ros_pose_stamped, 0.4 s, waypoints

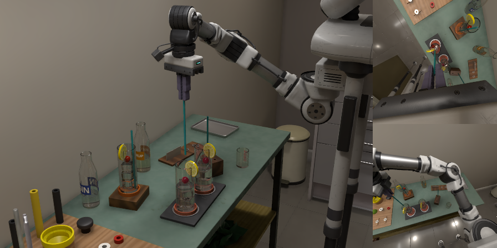R 540 407 1251, -1 1 -100, 97 -25 -1, 6. Base. Camera -78 1536 1701, 44 -81 -39, -88 -47 -1
pose: {position: {x: 0.5395, y: 0.4070, z: 1.2506}, orientation: {x: -0.791, y: -0.612, z: 0.001, w: 0.008}}
gripper: {position: 0.0057}
base: {forward: 0.0000, left: 0.0000, turn_left: 0.000}

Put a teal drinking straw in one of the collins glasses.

pose: {position: {x: 0.5503, y: 0.3853, z: 1.1292}, orientation: {x: -0.791, y: -0.611, z: -0.004, w: 0.012}}
gripper: {position: 0.0075}
base: {forward: 0.0001, left: 0.0001, turn_left: 0.000}
